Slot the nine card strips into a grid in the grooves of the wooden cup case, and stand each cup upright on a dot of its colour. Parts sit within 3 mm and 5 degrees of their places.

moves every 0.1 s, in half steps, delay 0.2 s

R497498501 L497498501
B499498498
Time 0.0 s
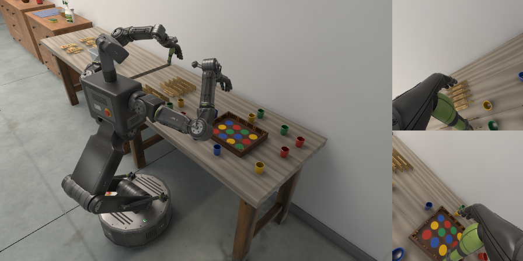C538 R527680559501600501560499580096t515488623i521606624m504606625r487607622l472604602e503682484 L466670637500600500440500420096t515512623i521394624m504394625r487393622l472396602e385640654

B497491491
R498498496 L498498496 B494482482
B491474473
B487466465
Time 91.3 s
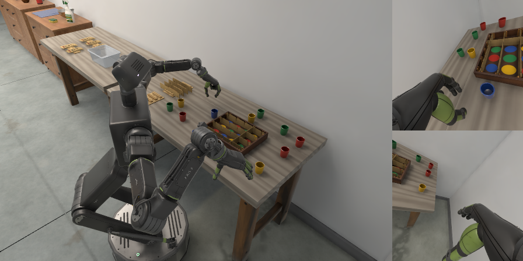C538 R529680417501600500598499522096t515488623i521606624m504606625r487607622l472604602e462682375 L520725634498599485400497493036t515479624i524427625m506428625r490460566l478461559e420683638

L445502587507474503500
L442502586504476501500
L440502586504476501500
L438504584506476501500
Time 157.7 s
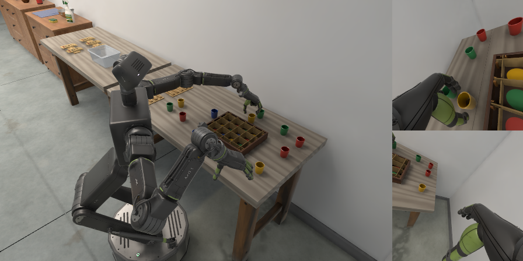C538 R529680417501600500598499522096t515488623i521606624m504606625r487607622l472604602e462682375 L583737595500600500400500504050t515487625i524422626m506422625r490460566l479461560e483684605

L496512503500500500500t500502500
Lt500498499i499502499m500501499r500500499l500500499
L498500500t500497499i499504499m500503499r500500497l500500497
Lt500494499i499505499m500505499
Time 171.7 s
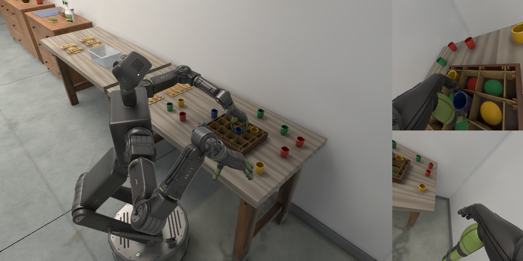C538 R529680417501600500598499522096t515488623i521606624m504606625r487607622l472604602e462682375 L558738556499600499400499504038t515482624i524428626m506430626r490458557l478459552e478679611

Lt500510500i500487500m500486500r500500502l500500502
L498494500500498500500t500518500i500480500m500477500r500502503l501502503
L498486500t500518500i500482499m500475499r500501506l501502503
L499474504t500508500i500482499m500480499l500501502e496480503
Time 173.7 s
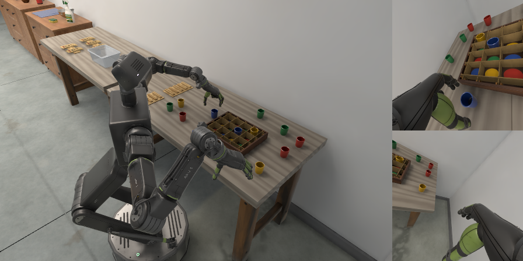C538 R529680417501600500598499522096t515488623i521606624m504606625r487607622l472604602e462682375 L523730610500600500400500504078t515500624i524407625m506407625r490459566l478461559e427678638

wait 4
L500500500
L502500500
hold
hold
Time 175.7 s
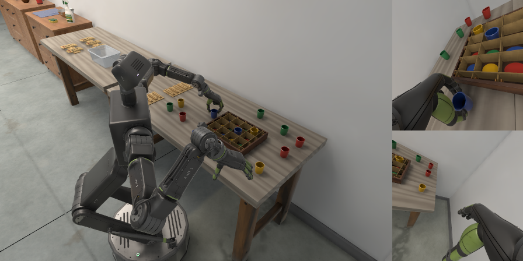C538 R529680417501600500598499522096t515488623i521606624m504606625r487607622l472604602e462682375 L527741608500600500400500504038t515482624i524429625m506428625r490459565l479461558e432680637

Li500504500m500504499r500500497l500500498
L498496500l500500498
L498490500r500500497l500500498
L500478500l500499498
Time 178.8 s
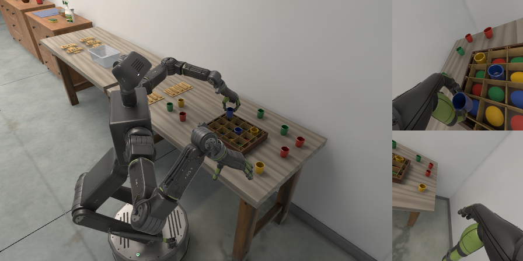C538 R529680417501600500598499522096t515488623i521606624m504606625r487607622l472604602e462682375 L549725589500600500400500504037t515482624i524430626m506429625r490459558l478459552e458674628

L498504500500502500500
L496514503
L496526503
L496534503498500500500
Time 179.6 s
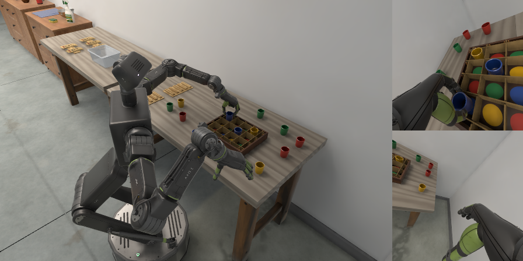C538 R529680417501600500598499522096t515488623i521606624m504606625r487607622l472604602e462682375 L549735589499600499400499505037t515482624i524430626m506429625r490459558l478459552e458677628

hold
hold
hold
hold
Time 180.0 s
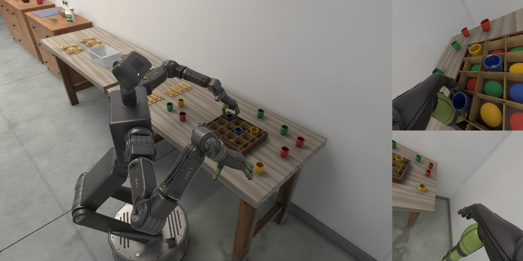C538 R529680417501600500598499522096t515488623i521606624m504606625r487607622l472604602e462682375 L549738589499600499400499505037t515482624i524430626m506429625r490459558l478459552e458679628

hold
L496498503
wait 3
Lt500497500i500502500m500502500
Lt501500500i500501500m500501500
L496498501500498500500t500502500i500498500m500498500
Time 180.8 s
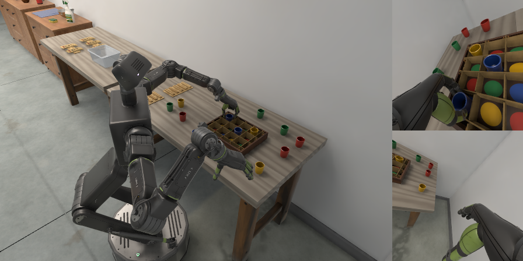C538 R529680417501600500598499522096t515488623i521606624m504606625r487607622l472604602e462682375 L549738589499600499400499505037t515482624i524430626m506429625r490459558l478459552e458679628

Lt500504500i500495500m500495500
L498498500500498500500t500510500i500486500m500487500r500500502l500500502
L498496502t500518500i500479500m500480500
L498488500t500513500i500478499m500481500r500501506l501502505
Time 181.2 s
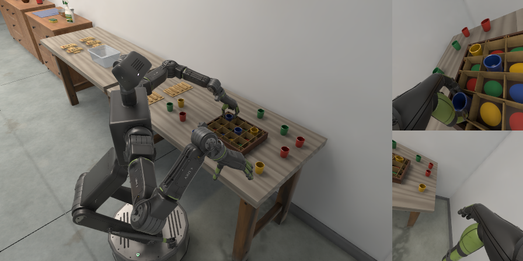C538 R529680417501600500598499522096t515488623i521606624m504606625r487607622l472604602e462682375 L548738589499600499400499504044t515485625i524427626m506425625r490459558l478459552e458679628

L502480498i500482499m500485500l501501504
L502462489i500497499m500496499r500500504l500500503
L506450477i500502500m500501500r500500502l500500502
L512460445r500500502
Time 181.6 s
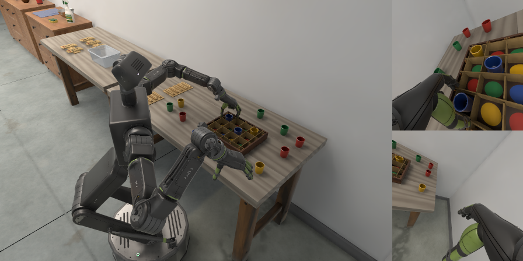C538 R529680417501600500598499522096t515488623i521606624m504606625r487607622l472604602e462682375 L549735589499600499400499503080t515499625i524404625m507405625r490460563l479461557e458677628

L520482419
L524494406502502500500l501500501e559490457
L524498408t500499500r500500501e559490453
L520498419e551490454
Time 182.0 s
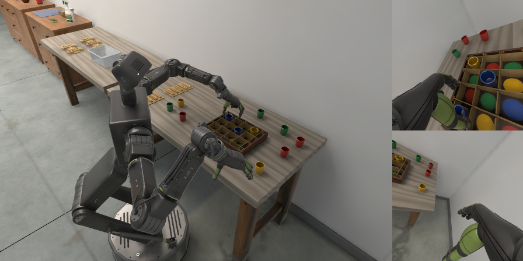C538 R529680417501600500598499522096t515488623i521606624m504606625r487607622l472604602e462682375 L552728575499600499400499503078t515500625i524407625m506407625r490460565l478461559e468674621

L516498434500500498500
L510496453
L505498473
L500500490
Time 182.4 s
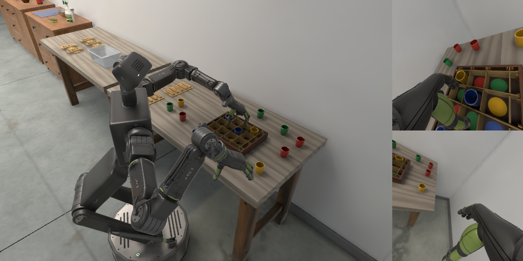C538 R529680417501600500598499522096t515488623i521606624m504606625r487607622l472604602e462682375 L557728558500600500400500504077t515499625i524407625m506407625r490460566l479461559e477673612

hold
hold
L498506502t500489500i500513500m500512500
L498516502500502500500
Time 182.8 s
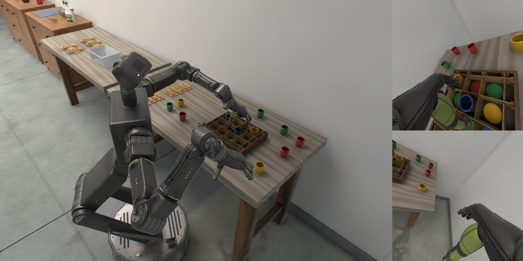C538 R529680417501600500598499522096t515488623i521606624m504606625r487607622l472604602e462682375 L557728556500600500400500504077t515499625i524407625m506407625r490460566l479461559e478673612

L498530502t500489500i500512500m500512500
L498536500t500490500i500512500m500512500
L498530500t499490500i500511500m500512500
L496522503t499491500i500505500m500505500
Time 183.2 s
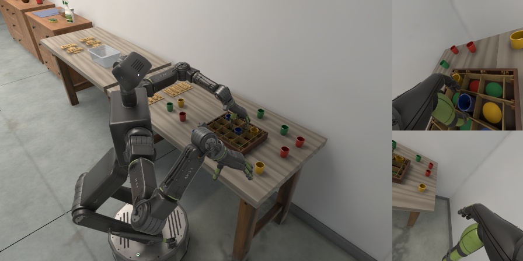C538 R529680417501600500598499522096t515488623i521606624m504606625r487607622l472604602e462682375 L557733556500600500400500505052t516488625i524420625m506420625r490460566l479461559e478677611

L496510503t500502500
Lt501498499i500502499m500501499r500500499l500500499
L498500500t501496499i499504499m500503499r500500497l500500497
Lt500493499i499505500m500505499
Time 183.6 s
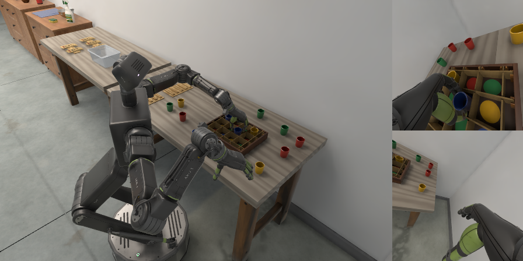C538 R529680417501600500598499522096t515488623i521606624m504606625r487607622l472604602e462682375 L557737556500600500400500505041t515482625i524427625m506427626r490460566l479461559e478678611

Lr500500497
Lt500493499r500500497l501499498
Li500504499l501499498
L498498502r500500497l500499498
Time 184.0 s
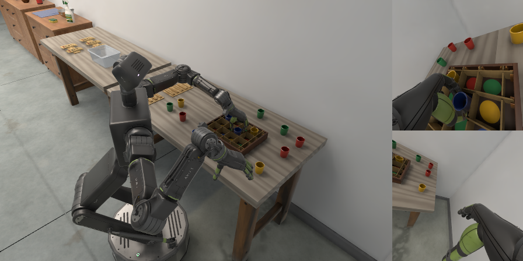C538 R529680417501600500598499522096t515488623i521606624m504606625r487607622l472604602e462682375 L557738556500600500400500505038t515482624i523429626m506429625r490460563l479461557e478678611

L500496502r500500497l500500498
L502496502
L504498501t501493499r500499498l500499498
hold
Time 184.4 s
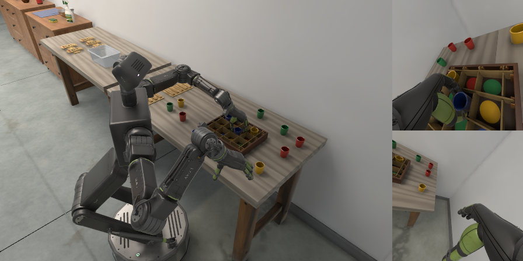C538 R529680417501600500598499522096t515488623i521606624m504606625r487607622l472604602e462682375 L558737556500600500400500505038t515482624i524429625m506429625r490460559l479460554e478678611

hold
Lr500498499
hold
Lt501495499i500503499r500499500
Lt500498500i500501500m500501500r500501500
L498498500500502498500t500501500i500499500m500499500
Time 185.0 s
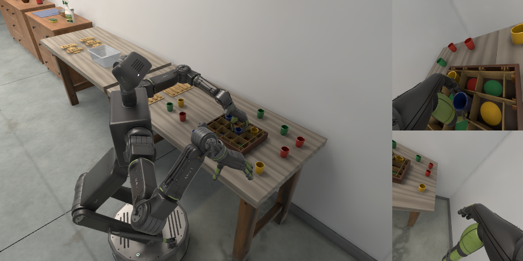C538 R529680417501600500598499522096t515488623i521606624m504606625r487607622l472604602e462682375 L558738556500600500400500505038t515482624i524429625m506429625r490458557l478459552e479678611

Lt500503500i500497500m500496500r500501500
L498498502500502500500t500505500i500495500m500494500
Lt500516500i500482500m500482500r500502503l500501502
L498496500500502500500i500481500m500482500r500501506l501503503
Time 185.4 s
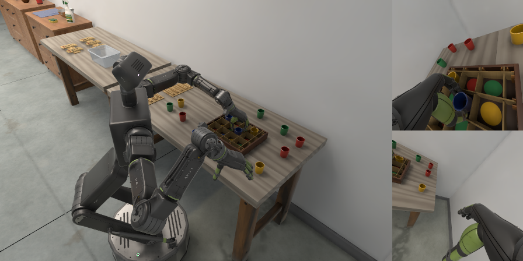C538 R529680417501600500598499522096t515488623i521606624m504606625r487607622l472604602e462682375 L558738556501600500400501506042t515484624i524427625m506427625r490459557l478459552e478679611

L496486501i500484500m500484500l501502504
L494474503i500494500r500500504l501502503
L485458509500504500500i500499500m500498500l500500502
L472448515500510500500r500500502l500500502e474470525
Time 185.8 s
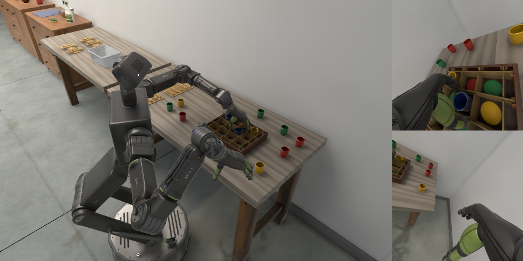C538 R529680417501600500598499522096t515488623i521606624m504606625r487607622l472604602e462682375 L558736556500600500400500507076t515499624i524407625m507408625r490460563l479461556e478677612

L446460530500522500500e451476545
L423478544500532500500r500500502l500500502e428492562
L410490551500536500500e412502567
L408490551500536500500
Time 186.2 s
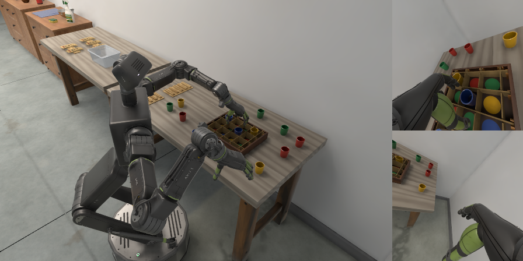C538 R529680417501600500598499522096t515488623i521606624m504606625r487607622l472604602e462682375 L550727561500600500402500519078t515500624i524407626m507407625r491460565l479461558e468673621

L409490547500538502500
L412492544498538502500
L414494542498538500500
L414496540500538500500
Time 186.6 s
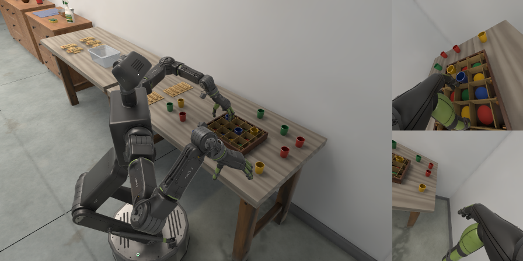C538 R529680417501600500598499522096t515488623i521606624m504606625r487607622l472604602e462682375 L530725571501600500411500545078t515500624i524407626m507407625r491460566l479461559e448675633

L414498540500538502500
L416500540500536502500
L416504542500536502500
L416504542498538502500
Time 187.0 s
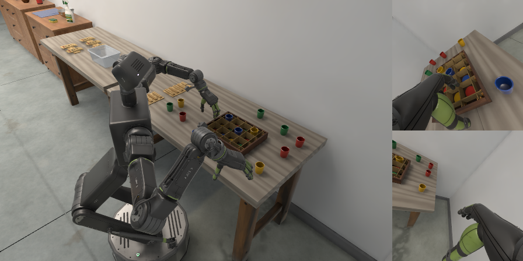C538 R529680417501600500598499522096t515488623i521606624m504606625r487607622l472604602e462682375 L512725580501600500427500568078t515500624i524407626m507407625r491460566l479461559e429678638

L416504542498538502500
L414508544500538502500
L413508546500538502500
L415508548500538502500
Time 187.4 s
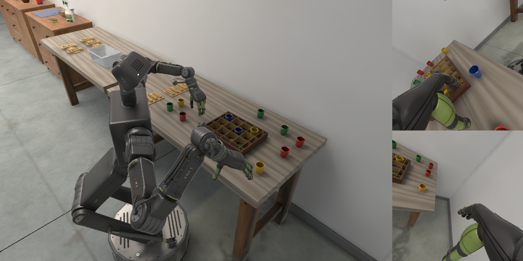C538 R529680417501600500598499522096t515488623i521606624m504606625r487607622l472604602e462682375 L494726589501600500448500585078t515500624i524407626m507407625r491460566l479461559e412680638

L427510544500534502500
L439510535500528502500
L462514523500518502500
L480516512
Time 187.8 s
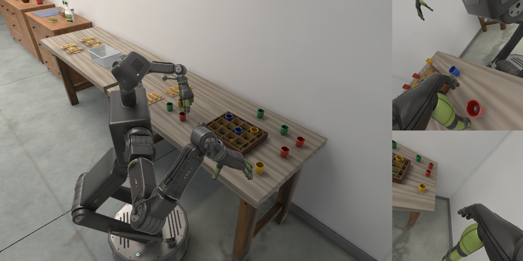C538 R529680417501600500598499522096t515488623i521606624m504606625r487607622l472604602e462682375 L477728599501600500472500596078t515500624i524407626m507407625r491460566l479461559e399680636

L493512505
hold
hold
hold
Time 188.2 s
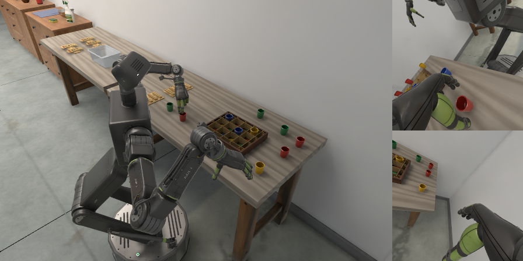C538 R529680417501600500598499522096t515488623i521606624m504606625r487607622l472604602e462682375 L473731601500600500477500597078t515500624i524407626m507407625r491460566l479461559e397680635

hold
hold
L504500499
hold
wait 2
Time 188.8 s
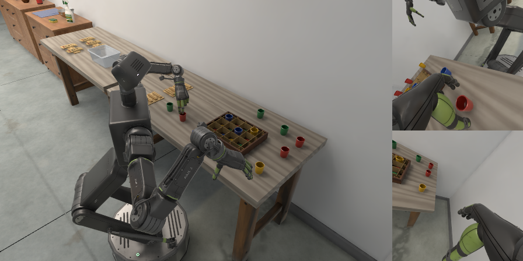C538 R529680417501600500598499522096t515488623i521606624m504606625r487607622l472604602e462682375 L473731601500600500477500597078t515500624i524407626m507407625r491460566l479461559e398680636

L508508499t500487500i500511500m500512500
L514518498498502500500
L520532496t500488500i500511500m500512500
L522540496t500489500i500511500m500512500
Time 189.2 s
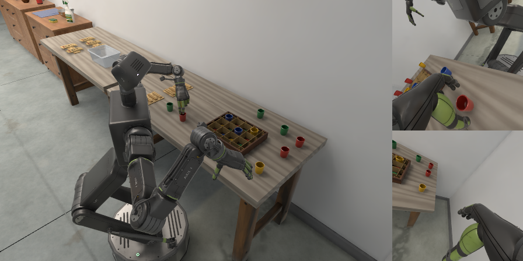C538 R529680417501600500598499522096t515488623i521606624m504606625r487607622l472604602e462682375 L474733601500600500478500598060t515490624i524416626m507416625r491460566l479461559e399680636

L514536498t500490500i500512500m500512500
L504526499t500491500i500505500m500505500
L500514500t500502500i500502500m500501500
Lt501498499i499502499m500502499r500499499
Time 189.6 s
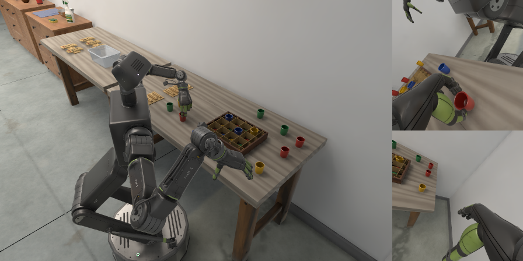C538 R529680417501600500598499522096t515488623i521606624m504606625r487607622l472604602e462682375 L477740600500600499478500598039t515481625i524426626m507427626r491460566l479461559e403681637

Lt501495499i499505499m500504499r500500497l500499498
Li499504499l501500497
Lt500493499m500503499r500500497l501499497
Li500504499m500503499r500500497l501499498
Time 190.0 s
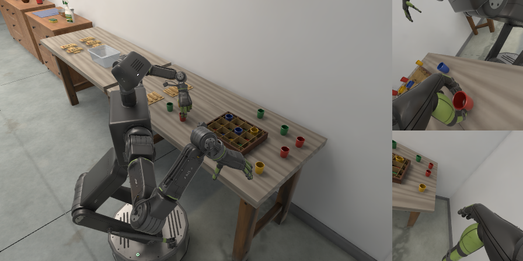C538 R529680417501600500598499522096t515488623i521606624m504606625r487607622l472604602e462682375 L477741600500600500478500598039t515481624i524427625m507428625r491460564l479461558e403681637

L500496500i500504500l500500498
L500490500r499500497l500500498
L500478500
L500458500
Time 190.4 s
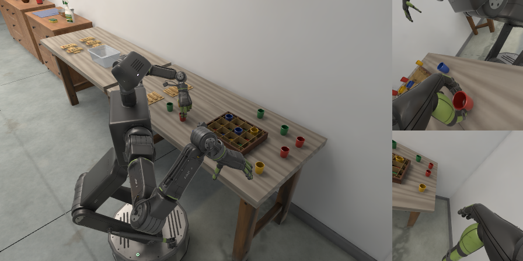C538 R529680417501600500598499522096t515488623i521606624m504606625r487607622l472604602e462682375 L477740600500600500478500598038t515481624i524428626m507428625r490460561l479460555e403681637

L500442500r500499498l500499498
L500434500
L500438500
L500454502
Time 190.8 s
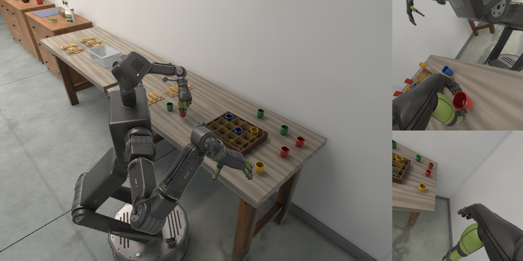C538 R529680417501600500598499522096t515488623i521606624m504606625r487607622l472604602e462682375 L477729600500600500478500598038t515481624i524428626m507428625r490459558l479459553e402680637

L500472502t501493499r500498499
L500486500
hold
L500498500
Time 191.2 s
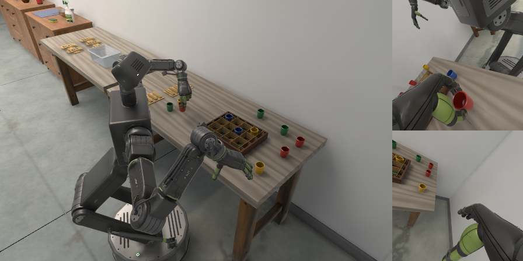C538 R529680417501600500598499522096t515488623i521606624m504606625r487607622l472604602e462682375 L477722600500600500478500598038t515481624i524428626m507428625r490458557l479459552e402680637

hold
L502498500
L511496494500502500500
L524494486500504500500
L543488470500508500500
L563484456500512500500
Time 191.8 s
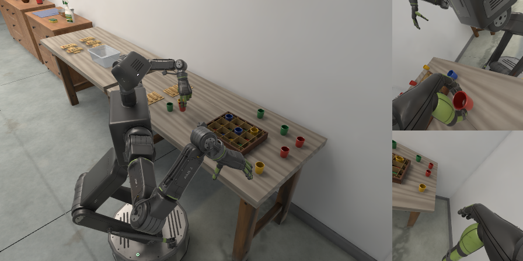C538 R529680417501600500598499522096t515488623i521606624m504606625r487607622l472604602e462682375 L479721599500600499479501598038t515481624i524428626m507428625r490457557l479459552e406680637

L580486447500514500500
L587490442500516500500
L591496439500516500500
L591500439502514500500e615494475
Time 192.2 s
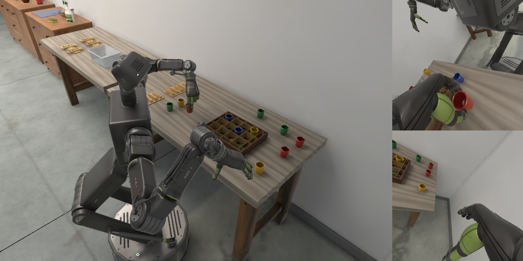C538 R529680417501600500598499522096t515488623i521606624m504606625r487607622l472604602e462682375 L493719589499600499488500599038t515481624i524428626m507428625r490457557l479459552e428679638

L591502439502512498500e614492465
L589504441500512498500e604494459
L580512447500510498500e590504457
L566520458500508498500e570508461
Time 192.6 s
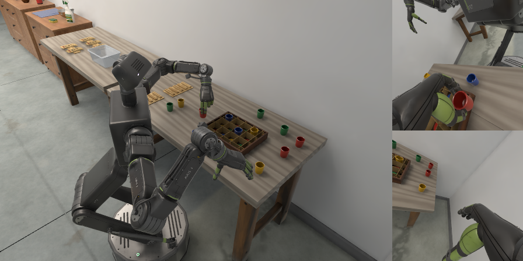C538 R529680417501600500598499522096t515488623i521606624m504606625r487607622l472604602e462682375 L514719575499600500499500600038t515481624i524428626m507428625r490457557l479459552e453678630

L538524477
L513524492
L500514500
L496502503
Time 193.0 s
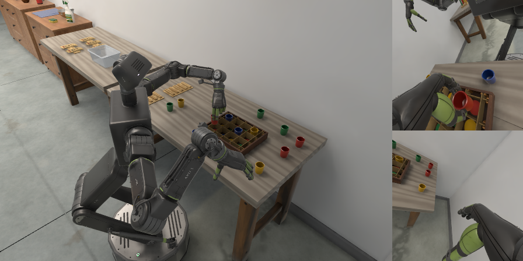C538 R530680417501600500598499522096t515488623i521606624m504606625r487607622l472604602e462682375 L526724567499600500504500600038t515481624i524428626m507428625r490457557l479459552e464680624

hold
Lt499493499m500503500
hold
hold
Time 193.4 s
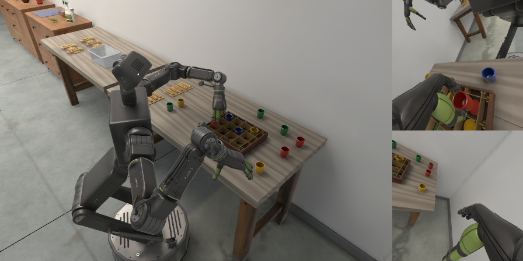C538 R529680417501600500598499522096t515488623i521606624m504606625r487607622l472604602e462682375 L526726567500600500504500600038t515481624i524428626m507428625r490457557l479459552e464681624

hold
L494496503
hold
hold
